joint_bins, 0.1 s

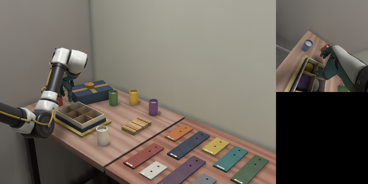R joints 47 16 91 46 -105 -38, 589 -244 111, 0 0 -100, 60 80 0, 55, tips 14 11 124, 24 81 126, 6 81 125, -10 40 66, -21 39 60. Torso joints 249. Base. Camera -662 -854 758, 89 20 -42, 22 -98 0

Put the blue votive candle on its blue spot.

123 114 139 107 127 140 149 128 128 128 128 128 128 128 128 128 128 128 128 128 128 128 128 128 128 128
